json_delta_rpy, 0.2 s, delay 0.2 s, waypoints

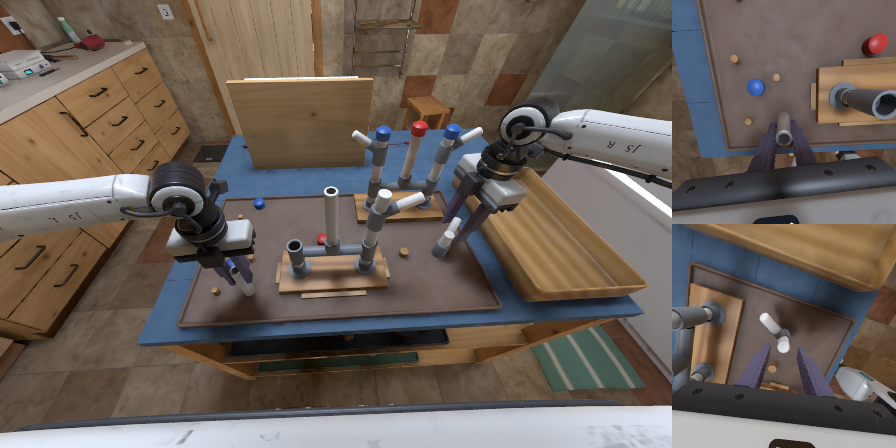R 483 -303 122, -1 5 -100, -98 -20 0, 49. L 387 205 82, 0 0 -100, 11 -99 0, 24. Base. Head -2 50. Camera 147 -3 546, 64 -2 -77, -3 -100 0

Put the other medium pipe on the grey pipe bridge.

{"right": {"rotation": {"roll": 0.2, "pitch": -0.1, "yaw": -0.1}}, "left": {"position": {"x": 0.4, "y": -0.1, "z": 37.1}, "grip": 0.00}, "base": {"forward": -0.4, "left": 0.0, "turn_left": 0.0}}
